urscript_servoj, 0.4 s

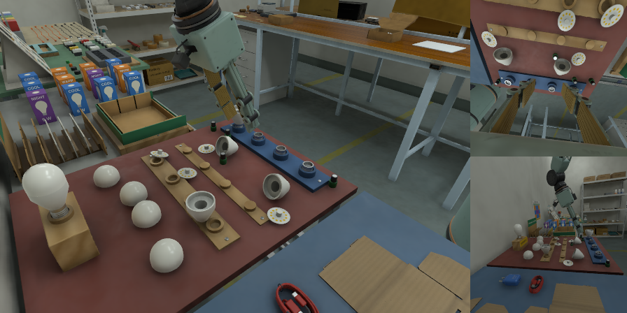R joints 48 39 101 -18 59 -36, 423 -573 129, -39 3 -92, -1 -100 -3, 75. Torso joints 115. Base. Camera 813 -87 436, -51 -65 -57, -79 61 0
servoj([0.8371, 0.6815, 1.7549, -0.3223, 1.0246, -0.6212])
rq_move(146)
set_torso([0.115])
set_base([0.000, 0.000, 0.0000])

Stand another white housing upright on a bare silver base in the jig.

servoj([0.6593, 0.8134, 1.6293, -0.3483, 1.3082, -0.4551])
set_base([0.000, 0.000, 0.0001])
